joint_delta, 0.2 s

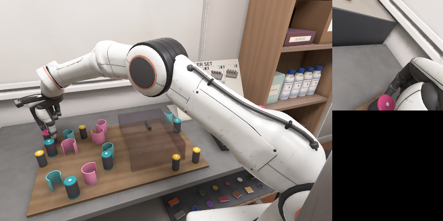R joints -50 58 52 -15 39 -2, 607 660 71, 0 0 -100, 71 71 0, 25, tips 21 34 177, 22 98 178, 9 62 105, -14 58 93, -31 55 84. Torso joints 531. Base. Camera -115 283 540, 87 -12 -47, -13 -99 2

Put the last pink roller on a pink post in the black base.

R500500500500500500483t501511498i501490498m500500496r500500496l501501496 B500500500
